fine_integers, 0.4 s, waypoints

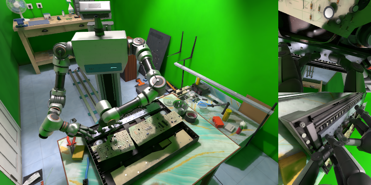R 512 -104 65, 3 78 -63, -20 62 76, 0, tips 0 26 136, 23 10 155, 0 34 156, -23 9 155. L 462 0 55, -20 -5 -98, 55 -83 -7, 18, tips 0 19 129, 23 -99 132, 0 -17 131, -23 -102 129. Base. Camera 1162 116 882, -79 11 -61, 13 99 0
51197,-10362,6504,-2564,27247,12985,0,0,2624,13558,2303,955,15533,0,3406,15567,-2303,910,15521,46175,-3,5486,-29816,-9108,3255,1840,0,1873,12917,2303,-9907,13232,0,-1738,13083,-2303,-10225,12947,0,0,0

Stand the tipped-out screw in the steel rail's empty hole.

51224,-10460,6256,-2637,27265,12866,0,0,3202,13144,2303,-658,15131,0,2144,15486,-2303,901,15521,46206,56,5422,-28698,-12878,3192,1877,0,1904,12842,2303,-10238,12913,0,-1750,13075,-2303,-10245,12938,-58,-27,1
